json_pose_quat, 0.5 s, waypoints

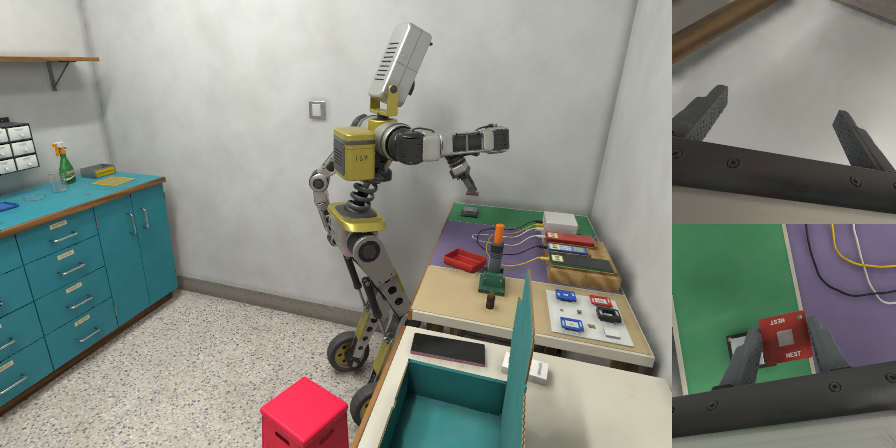R 430 -18 931, 43 -34 -84, -60 -80 1, 48. L 126 309 542, 86 -2 -51, -37 68 -64, 110. Base. Camera -550 -1454 1412, 26 90 -35, 96 -28 0
{"right": {"position": [0.430, -0.018, 0.931], "rotation": [0.094, 0.909, -0.305, 0.270], "gripper": 0.048}, "left": {"position": [0.126, 0.309, 0.542], "rotation": [0.451, -0.345, 0.797, -0.205], "gripper": 0.110}, "base": [0.000, 0.000, 0.000]}

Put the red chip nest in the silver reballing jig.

{"right": {"position": [0.423, 0.083, 0.887], "rotation": [0.089, 0.909, -0.303, 0.271], "gripper": 0.045}}
